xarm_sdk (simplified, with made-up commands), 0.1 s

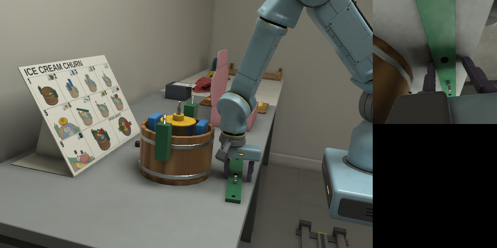R 440 151 13, 0 0 -100, -99 -12 0, 50. Base. Camera 320 1040 407, 26 -92 -28, -95 -29 7
arm.set_servo_cartesian([440.0, 151.0, 13.1, -180.0, 0.1, -82.9])
arm.set_gripper_position(586)
base.move(0.0, 0.0, 0.0)

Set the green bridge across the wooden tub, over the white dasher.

arm.set_servo_cartesian([440.1, 151.0, 13.3, -179.9, 0.1, -82.9])
arm.set_gripper_position(326)
base.move(0.0, 0.2, 0.0)
